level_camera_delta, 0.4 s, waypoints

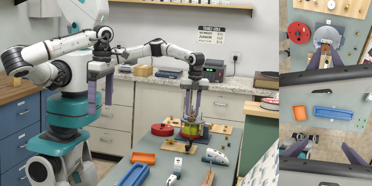R -120 383 1358, 0 100 0, -33 0 -94, 128. L 280 517 1809, 0 100 0, 100 0 -1, 35. Base. Camera 654, 1 23 97, 100 -5 0

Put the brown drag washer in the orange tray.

R500500500 L500469500500534500499 B500500500
